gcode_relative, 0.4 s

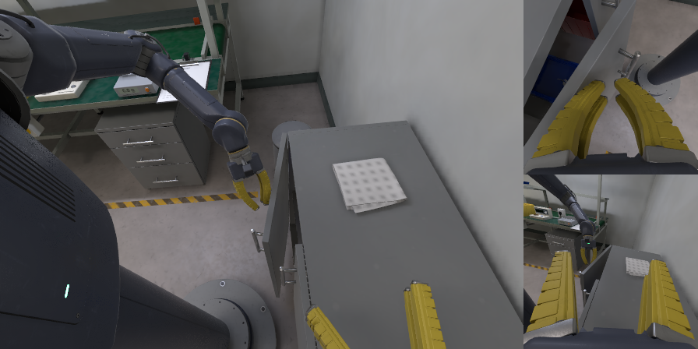R 397 -177 1029, 22 97 -9, 98 -22 3, 110. L 366 169 757, 2 -64 -77, -100 -4 1, 14. Camera 280 -199 1406, 17 58 -80, 91 -40 -10

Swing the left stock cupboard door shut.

T2 G91 G1 X24.5 Y-19.1 Z0.0 A0.2 B-0.4 C2.3 S13.3
